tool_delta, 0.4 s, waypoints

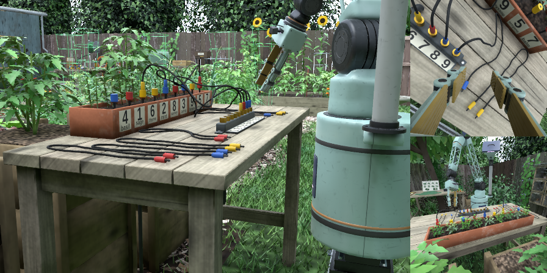R 232 91 1680, -40 88 27, -16 -35 92, 58. Camera 228, 0 18 98, 100 -1 0

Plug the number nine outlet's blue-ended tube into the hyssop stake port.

R472502526502450510500
